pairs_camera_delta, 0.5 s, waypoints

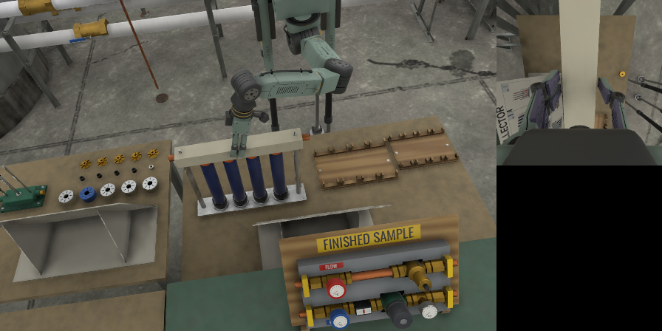R -38 -70 1284, -13 61 78, -9 -79 61, 66. Base. Camera 2007, -13 -59 -79

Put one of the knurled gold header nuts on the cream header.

position x=-10 y=-43 z=-57 rotation rx=+0.0 ry=+0.7 rz=+0.2 | base forward=+0 left=+0 turn_left=+0.0
